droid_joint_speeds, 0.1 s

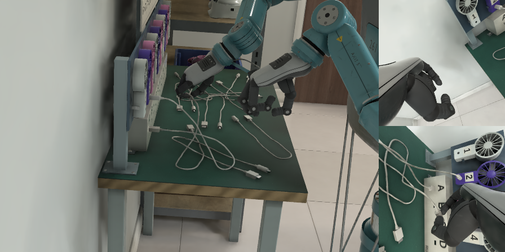R joints 82 50 -102 115 21 -69 49, 530 -253 112, 23 -46 -86, 90 44 0, 1, tips 19 35 107, 19 56 108, 7 45 62. L joints 51 31 -46 132 28 -111 59, 446 138 210, 0 0 -100, -100 0 0, 13, tips 18 -27 106, 17 -67 107, 6 -43 75. Torso joints 290. Base. Camera 785 1090 605, -18 -90 -39, -98 17 6

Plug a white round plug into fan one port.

[0.14, -0.13, 0.04, 0.00, 0.19, 0.35, -0.50, 1.00, 0.000, 0.000, 0.000, 0.000, 0.000, 0.000, 0.000, 0.000, 0.000, 0.00, 0.00, 0.00, 0.00, 0.00, 0.00, 0.00, 0.86, 0.000, 0.000, 0.000, 0.000, 0.000, 0.000, 0.000, 0.000, 0.000, 0.000, 0.000, 0.000, 0.00]
